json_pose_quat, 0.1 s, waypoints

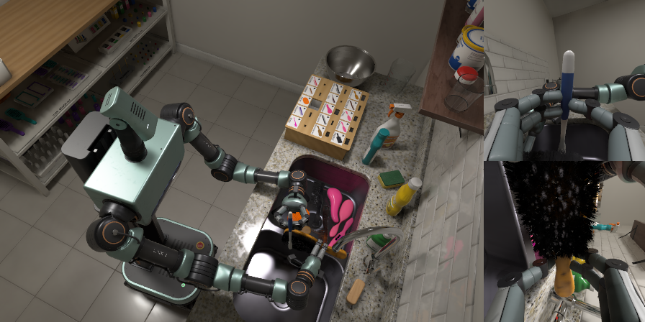R 708 37 988, 22 90 -37, 3 38 93, 21, tips 0 -21 145, 12 19 146, -12 14 146. L 579 30 1093, 7 -96 27, -97 -12 -19, 7, tips 0 14 129, 12 -10 131, -12 -9 131. Base. Camera 528 -468 2193, -15 53 -84, 94 33 4
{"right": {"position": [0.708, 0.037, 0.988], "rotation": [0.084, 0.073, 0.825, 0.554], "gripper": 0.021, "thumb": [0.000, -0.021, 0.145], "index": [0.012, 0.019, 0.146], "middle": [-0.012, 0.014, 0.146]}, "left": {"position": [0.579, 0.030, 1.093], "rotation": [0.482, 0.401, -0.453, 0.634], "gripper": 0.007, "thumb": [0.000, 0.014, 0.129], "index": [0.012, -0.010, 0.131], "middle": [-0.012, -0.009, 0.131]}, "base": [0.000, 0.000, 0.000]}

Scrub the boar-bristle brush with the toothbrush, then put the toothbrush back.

{"right": {"position": [0.706, 0.036, 0.990], "rotation": [0.084, 0.072, 0.825, 0.554], "gripper": 0.006, "thumb": [0.000, 0.008, 0.131], "index": [0.012, -0.002, 0.137], "middle": [-0.012, -0.012, 0.133]}, "left": {"position": [0.583, 0.029, 1.093], "rotation": [0.478, 0.398, -0.454, 0.638], "gripper": 0.000, "thumb": [0.000, -0.001, 0.117], "index": [0.012, 0.000, 0.126], "middle": [-0.012, 0.001, 0.124]}}
